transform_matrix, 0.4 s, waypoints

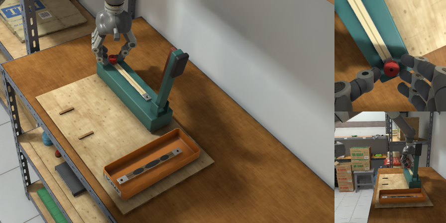R 685 -135 104, 0 0 -100, -50 87 0, 34, tips 0 -30 176, 30 27 178, 0 27 178, -30 26 178. Base. Camera -392 -663 1086, 67 19 -72, 38 -92 11
matrix: -0.868 -0.497 0.003 0.685 -0.497 0.868 -0.004 -0.135 -0.001 -0.005 -1.000 0.104; gripper: 0.034; thumb: 0.000 -0.030 0.176; index: 0.030 0.027 0.178; middle: 0.000 0.027 0.178; ring: -0.030 0.026 0.178
base: 0.000 0.000 0.000

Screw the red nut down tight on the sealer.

matrix: -0.854 -0.520 0.003 0.686 -0.520 0.854 -0.003 -0.134 -0.001 -0.004 -1.000 0.104; gripper: 0.028; thumb: 0.000 -0.025 0.176; index: 0.030 0.022 0.178; middle: 0.000 0.022 0.178; ring: -0.030 0.022 0.178
